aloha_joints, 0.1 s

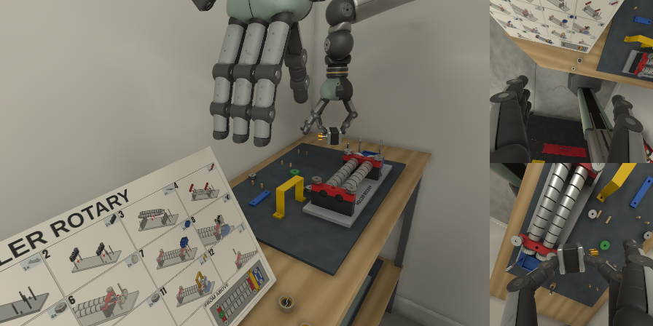R joints 81 56 -98 102 -73 -2 110, 481 -287 179, -5 12 -99, 90 43 1, 34, tips 0 -26 144, 23 84 143, 0 25 146, -23 89 140. L joints 135 53 -124 133 -75 21 -106, 403 257 389, 0 -1 -100, 0 -100 1, 126, tips 0 76 145, 23 -74 147, 0 -74 147, -23 -74 147. Torso joints 935. Base. Camera 258 549 473, 50 -76 -43, -85 -52 -6
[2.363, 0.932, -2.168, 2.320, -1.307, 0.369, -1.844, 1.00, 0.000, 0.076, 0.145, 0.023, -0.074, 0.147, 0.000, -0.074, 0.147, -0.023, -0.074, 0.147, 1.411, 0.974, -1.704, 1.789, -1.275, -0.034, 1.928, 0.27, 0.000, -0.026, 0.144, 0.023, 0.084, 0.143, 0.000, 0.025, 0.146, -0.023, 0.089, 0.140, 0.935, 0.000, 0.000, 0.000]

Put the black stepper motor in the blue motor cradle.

[2.362, 0.933, -2.169, 2.320, -1.306, 0.366, -1.844, 1.00, 0.000, 0.076, 0.145, 0.023, -0.074, 0.147, 0.000, -0.074, 0.147, -0.023, -0.074, 0.147, 1.517, 1.005, -1.829, 1.818, -1.285, 0.025, 1.648, 0.15, 0.000, -0.005, 0.137, 0.023, 0.082, 0.144, 0.000, -0.008, 0.132, -0.023, 0.089, 0.140, 0.935, 0.000, 0.000, 0.000]
